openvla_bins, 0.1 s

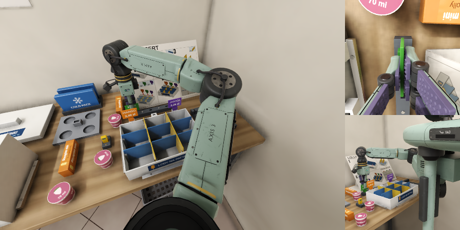R -190 -37 628, 0 72 69, -34 -65 68, 3. Base. Head -1 44. Camera 475, 0 -72 -70

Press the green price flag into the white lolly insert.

128 128 128 128 128 128 0 128 128 128 128 128
